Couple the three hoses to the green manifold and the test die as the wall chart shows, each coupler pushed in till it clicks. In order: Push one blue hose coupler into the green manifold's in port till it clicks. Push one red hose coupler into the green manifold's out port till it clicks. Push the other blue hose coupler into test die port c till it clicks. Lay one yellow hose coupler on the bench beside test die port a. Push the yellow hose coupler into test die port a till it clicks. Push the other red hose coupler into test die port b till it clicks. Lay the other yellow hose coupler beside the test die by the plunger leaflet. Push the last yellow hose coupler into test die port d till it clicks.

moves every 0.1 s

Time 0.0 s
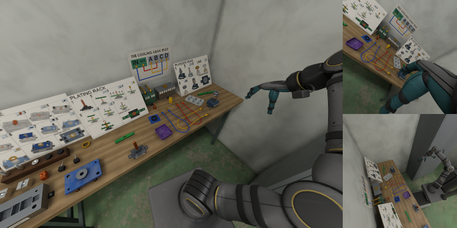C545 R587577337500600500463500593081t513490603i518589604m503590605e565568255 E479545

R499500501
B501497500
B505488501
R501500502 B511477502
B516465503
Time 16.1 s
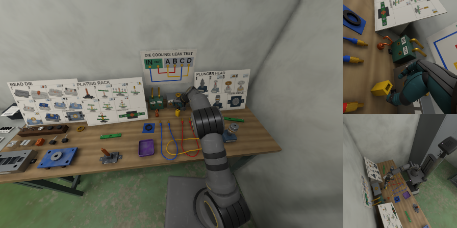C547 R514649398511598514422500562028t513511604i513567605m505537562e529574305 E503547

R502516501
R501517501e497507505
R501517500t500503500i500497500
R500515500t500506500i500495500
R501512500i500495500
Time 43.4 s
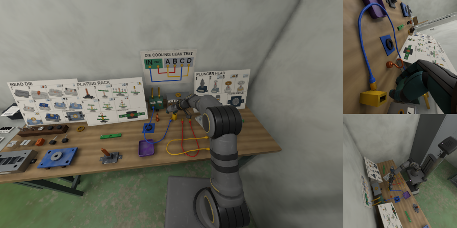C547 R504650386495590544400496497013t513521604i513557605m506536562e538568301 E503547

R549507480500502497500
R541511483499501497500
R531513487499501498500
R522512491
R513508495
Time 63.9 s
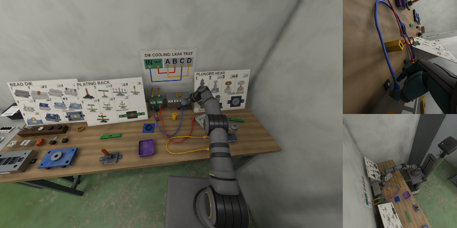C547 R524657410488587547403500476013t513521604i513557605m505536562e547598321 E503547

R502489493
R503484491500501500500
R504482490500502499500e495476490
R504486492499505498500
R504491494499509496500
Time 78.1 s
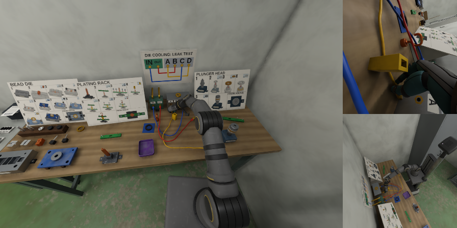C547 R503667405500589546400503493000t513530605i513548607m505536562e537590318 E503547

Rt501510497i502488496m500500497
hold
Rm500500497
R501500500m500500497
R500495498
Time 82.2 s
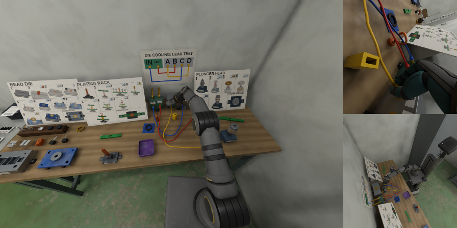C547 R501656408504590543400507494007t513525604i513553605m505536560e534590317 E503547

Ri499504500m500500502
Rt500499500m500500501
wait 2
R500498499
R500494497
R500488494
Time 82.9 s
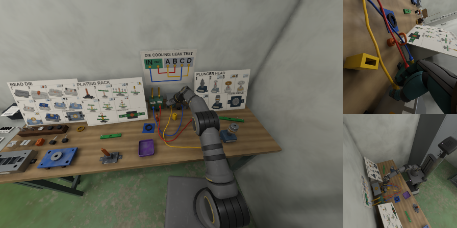C548 R501656408504590543400507494013t512521605i512557605m505536562e534589317 E503547

R502483491500501500500
R505482488500503500500
R509487487500507500500
R514493487500511500500e498476483
R519497487501515499500
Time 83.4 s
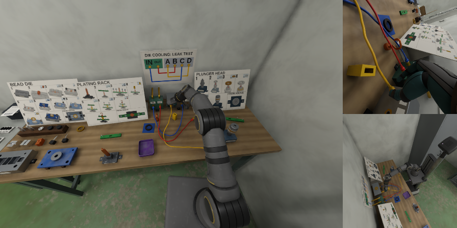C547 R503650403507590543400507502013t512521605i512557605m505536562e535580312 E503547

R524499485501518499500
R528500483501521499500
R530500482502522499500
R530500482502523499500
R530499482502523499500
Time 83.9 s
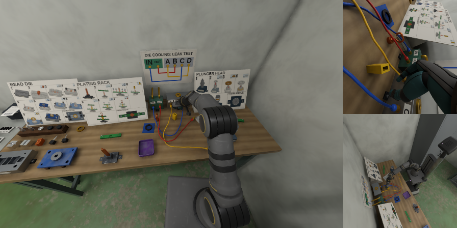C547 R515650396521589541406507532013t512521605i512557605m505536562e535569302 E503547

R530500482501523499500
R529501482501523499500
R529504483501523499500
R528507484502522499500
R526510486502519499500
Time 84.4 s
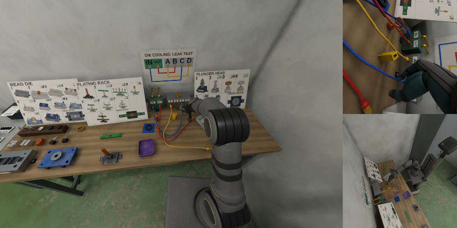C547 R528651388535587534422507563013t512521605i512557605m505536562e536563294 E503547

R522512487501516499500
R517511490500512499500
R512509493500509499500
hold
hold
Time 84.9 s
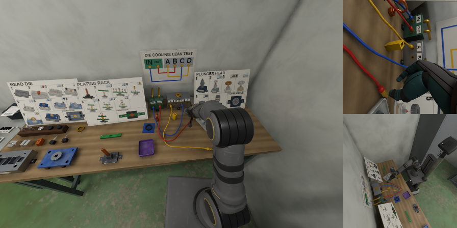C547 R535655384542587527435507576013t512521605i512557605m505536562e536562292 E503547

hold
hold
R501500500
R501501500
R502505500500498500500
R503509500500496500500
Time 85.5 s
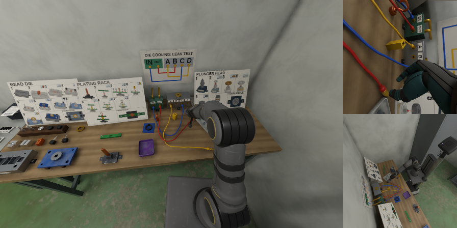C547 R536656384542586528434508575013t512521605i512557605m505536562e537562293 E503547

R506515501500493500500
R507518501500492500500
R507519502501492501500
R505519502501493501500t500504500i500497500
R504517501t500506500i500495500
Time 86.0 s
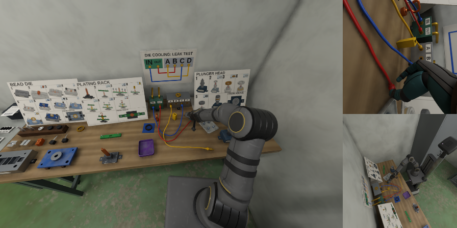C547 R538665384539586533427507568011t512523605i512556605m505536562e555566298 E503547

R502514500
R501509500t500505500i500495500
Rt500505500i501495500
Rt500505500i501495500
R501501500500500500500t500505500i501494500
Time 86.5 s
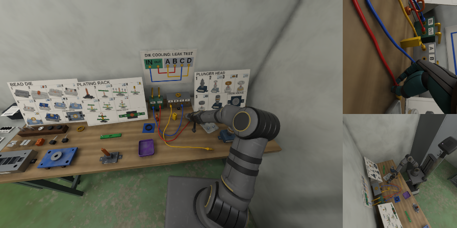C547 R538667385538586533426507567001t513530605i513551606m505536562e560569300 E503547

Rt500505500i501493500
Rt500502499i500496499
Rt500505498i501493497m500500499
Rt501512497i502487496m500500497
hold
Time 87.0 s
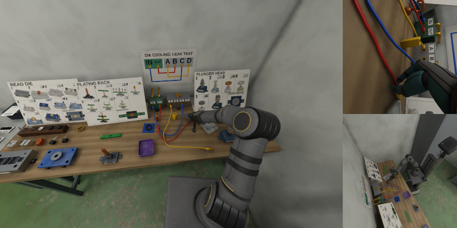C547 R538667385538586534426506567000t513532605i513549607m505536561e560569300 E503547

Rt501511497m500500497
R500497501i502487496m500500497
R497491502
R494482503500497500500i502488496m500500497
R492477502500494501500t501507498i502491497
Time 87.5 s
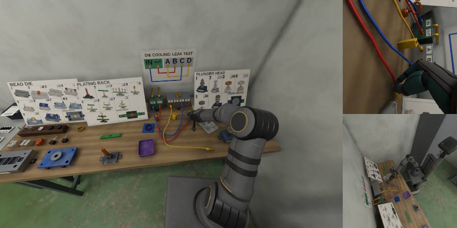C547 R537663385537586534425507566000t513533605i513549607m506536557e557568299 E503547

R492477502500490502500m500501499
R492480501501487502500
R491481501501484502500m500500501
R489481501501481503500
R487483504501479504500
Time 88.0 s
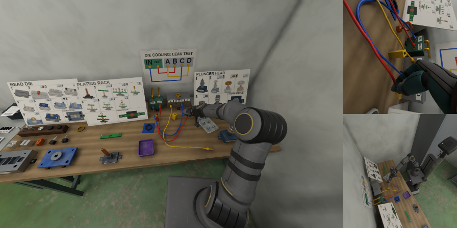C547 R532655386526587542412503547000t513532605i514549607m506537557e557565295 E503547

R486485508501478504500
R485489513501477504500e505510512
R483492517501477504500e502514518
R481495520501477504500e502519523
R481497522501478503500e502524525
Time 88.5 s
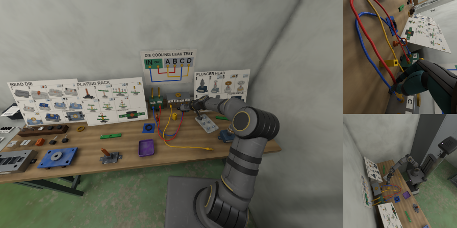C547 R524651393505587549401497515000t513532605i514549607m506537557e560570300 E503547

R482499521501480503500t500508498i501489497
R483503519501482503500t500509498
R485508515501484503500t500510497i501488496m500501499
R487514511501486502500t501511496i502487496m500501498
R489516507500490502500t501512496
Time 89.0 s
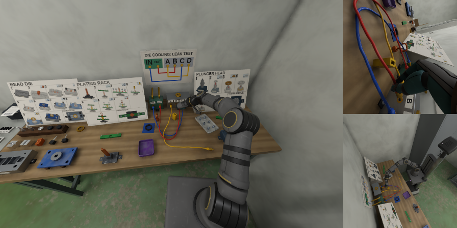C547 R516654400489586549401494489000t513533605i513549607m506537555e560581311 E503547

R492515505500493501500m500500498
R495509502501496501500t500509498i501489497m500500499
R498504501t500508498i501490497m500500501
hold
Rt501510497i502490497m500499502
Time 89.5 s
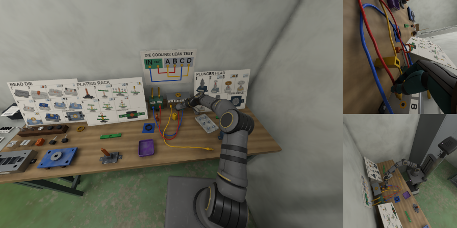C547 R514657401486586549402493484000t513530606i513547606m506537555e560586314 E503547

hold
hold
R500498505499501500500
R500497510499503500500
R498497513
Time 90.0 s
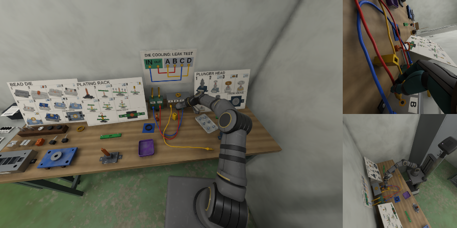C547 R514656403487586548401493486000t513530606i514546606m506537556e559587315 E503547

R497498512500503500500
R497500510
R496501509
R497500508499501500500
R499498507498501500500
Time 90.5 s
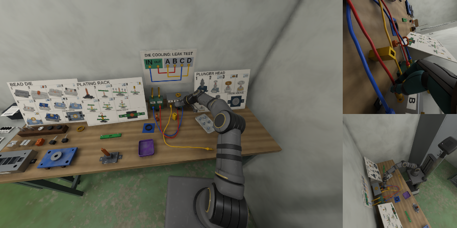C547 R512657407488587548401493488000t513530606i514546606m506537556e556591317 E503547

R500498509
R501499513
R500500516t499512496i501491497
R500500515t499513496i501490497
R501499513t497514496i501490497m500501499
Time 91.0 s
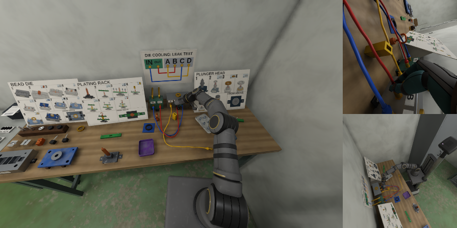C547 R512656411488588546401492488000t517530606i515546606m506537556e553596321 E503547

Rt497515495i501489496
Rm500501498
hold
hold
R501501505
R501501502
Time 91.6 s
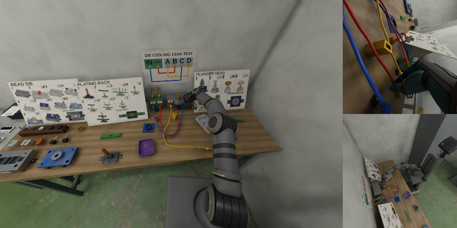C547 R512656411488588546401492488000t517531606i515546606m506538554e552597321 E503547

R501501498
R501501496t497514496m500500499
R501500496t497509497i500493497m500499501
R501500497t498498499i499503499m500499505
Rt498491499i499509499m500500505
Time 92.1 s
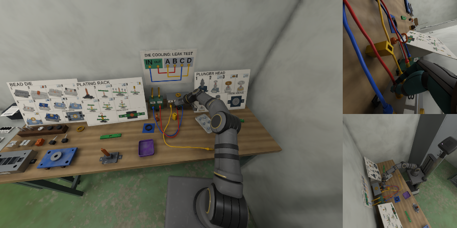C548 R512656409488587547401493488000t513530605i513549606m506537557e554594319 E503547

Rt499490499i499510499m500500504
hold
Rt500496499i500504500m500500502
Rt500499500i500501500
Rm500500502
R501499499
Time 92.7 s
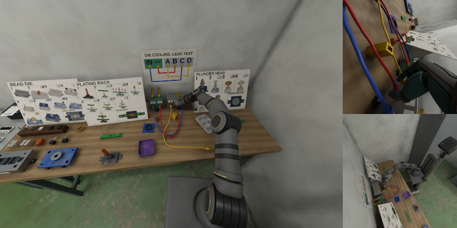C547 R512656409488587547401493489014t512521605i513557605m506537561e554594319 E503547

R501498498
R501494496m500500501
R502489494
R503483490500502500500
R505482485499504500500
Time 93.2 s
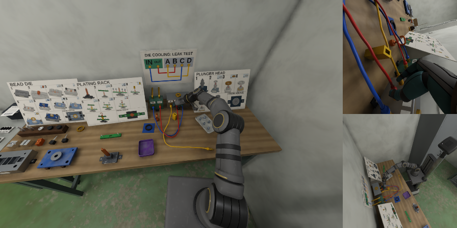C548 R513653407488587547401493489013t512521605i513557605m506537562e555590317 E503547

R507486483499507499500
R509492482499510499500
R510497479499515499500
R512499476499518499500
R514499472499521498500
